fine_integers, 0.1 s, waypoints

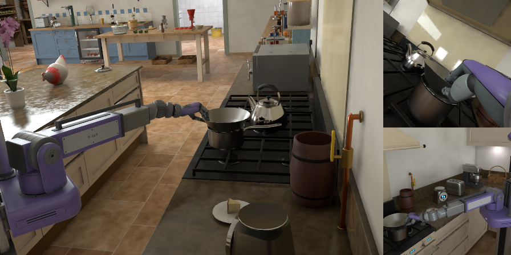R 832 177 1057, 61 -18 -77, 70 -32 64, 0, tips 13 41 122, 23 56 121, 6 56 123, -12 58 119, -27 58 108. Camera -102 -1290 1661, 47 81 -35, 85 -53 -7
83203,17709,105719,21202,14053,5918,0,1252,4146,12167,2306,5582,12142,628,5568,12255,-1249,5760,11893,-2739,5773,10753

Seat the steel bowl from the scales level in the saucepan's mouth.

83133,17699,104649,21158,14017,5982,0,1157,4149,12167,2405,5581,12142,629,5470,12256,-1249,5861,11893,-2726,5686,10749
